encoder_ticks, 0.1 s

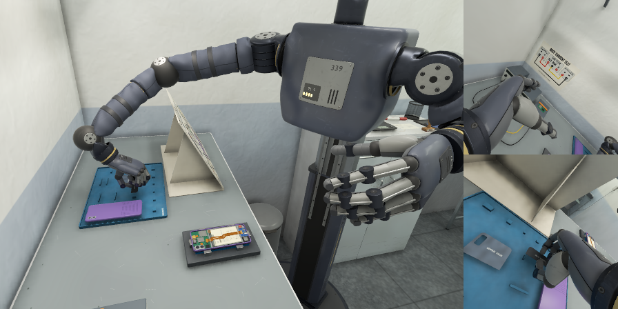R joints 71 50 -105 54 -61 92 29, 451 -423 35, -2 2 -100, -86 52 2, 6, tips 17 31 107, 18 60 108, 6 44 68, -10 41 60, -22 40 55. L joints 3 44 13 139 58 -57 83, 471 201 385, 35 -88 -32, -93 -37 -1, 96, tips 15 12 123, 21 -106 124, 4 -106 125, -13 -107 122, -28 -104 102. Torso joints 812. Base. Camera 805 311 555, -67 -60 -45, -69 73 5
2858,2618,855,2667,1348,3093,2382,6,17,31,107,18,60,108,6,44,68,-10,41,60,-22,40,55,2081,2552,2193,3633,2713,1397,2991,96,15,12,123,21,-106,124,4,-106,125,-13,-107,122,-28,-104,102,812,0,0,2048

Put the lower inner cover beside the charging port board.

2896,2633,862,2715,1342,3106,2424,2,18,33,106,18,56,106,6,44,68,-10,41,60,-21,40,55,2080,2552,2194,3632,2715,1398,2989,96,15,12,123,21,-106,124,4,-106,125,-13,-107,122,-28,-104,102,812,0,0,2048
